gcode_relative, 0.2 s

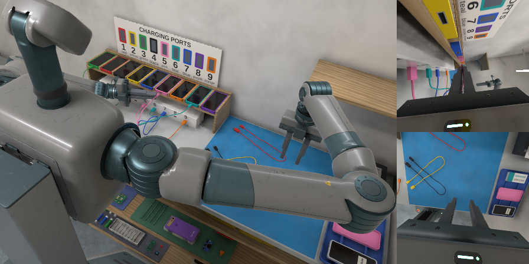R 499 -489 1098, 0 0 -100, -1 -100 0, 40. L 675 181 973, 40 -91 0, 0 0 100, 6. Base. Camera -280 -501 1839, 66 31 -68, 47 -88 6

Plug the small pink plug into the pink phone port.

T2 G91 G1 X3.7 Y-0.2 Z0.1 A0.0 B0.0 C0.0 S0.3
